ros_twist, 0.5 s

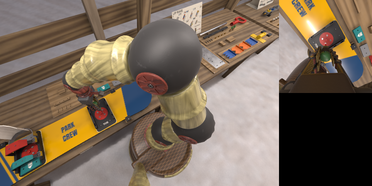R 399 214 210, 0 0 -100, 81 -59 0, 30. Base. Camera 27 155 865, 38 -28 -88, -59 -81 0

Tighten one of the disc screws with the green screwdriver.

twist: {linear: {x: -0.005, y: -0.002, z: -0.001}, angular: {x: 0.00, y: -0.01, z: 2.00}}
gripper: {position: 0.022}
cmd_vel: {linear: {x: 0.000, y: 0.000}, angular: {z: 0.000}}
